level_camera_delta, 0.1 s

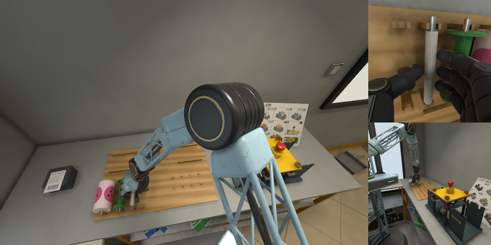R -269 837 306, -34 94 -5, -93 -35 -14, 22, tips 0 -23 176, 30 20 178, 0 22 178, -30 22 178. Base. Head 46 46. Camera 897, 0 72 70, 100 0 0

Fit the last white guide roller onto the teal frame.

R500500500500500500492t500505500i500494500m500496500r500496500 B500500500 E499500
